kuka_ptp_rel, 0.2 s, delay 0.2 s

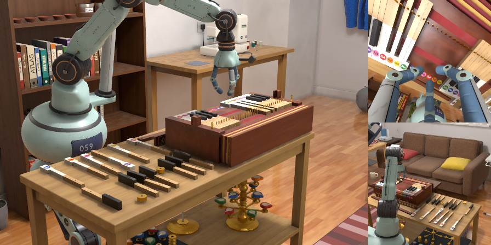R joints -33 27 76 -4 66 124, 466 311 179, 0 5 -100, -1 -100 -5, 30, tips 0 -22 147, 20 11 146, -20 12 146. Torso joints 162. Base. Camera 1543 -1056 602, -66 69 -30, 73 69 -1

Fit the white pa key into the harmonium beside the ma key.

PTP_REL {A1 5.37, A2 -4.60, A3 8.55, A4 0.90, A5 -4.23, A6 -5.56}
GRIP(29.0)
